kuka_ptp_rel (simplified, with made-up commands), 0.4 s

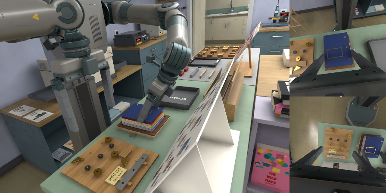R joints 91 66 -90 120 91 -90 53, 504 -370 186, 0 0 -100, 0 100 0, 128. L joints 86 -7 -109 60 -56 84 -117, 524 -132 67, -50 -2 -87, -5 100 0, 113. Torso joints 784. Camera 891 -651 431, -53 73 -42, 83 54 -11

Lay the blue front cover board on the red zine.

R: PTP_REL {A1 -0.03, A2 -0.08, A3 -0.02, A4 -0.19, A5 0.01, A6 0.01, A7 -0.11}
L: PTP_REL {A1 -0.39, A2 -0.32, A3 -0.07, A4 -0.91, A5 -0.04, A6 0.34, A7 -0.42}
L: GRIP(102.9)
